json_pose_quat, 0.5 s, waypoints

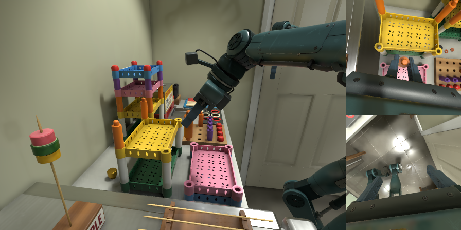R 347 -288 233, 0 0 -100, 0 -100 0, 110. L 522 355 198, 57 10 -82, 17 -99 0, 21. Base. Camera 348 751 379, 45 -82 -36, -88 -48 -2
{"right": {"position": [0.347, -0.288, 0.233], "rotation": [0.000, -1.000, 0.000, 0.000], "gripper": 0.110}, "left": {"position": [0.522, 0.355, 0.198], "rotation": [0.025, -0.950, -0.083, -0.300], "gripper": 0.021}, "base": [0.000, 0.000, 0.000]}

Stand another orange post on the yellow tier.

{"left": {"position": [0.501, 0.439, 0.223], "rotation": [0.026, -0.950, -0.083, -0.301], "gripper": 0.000}}
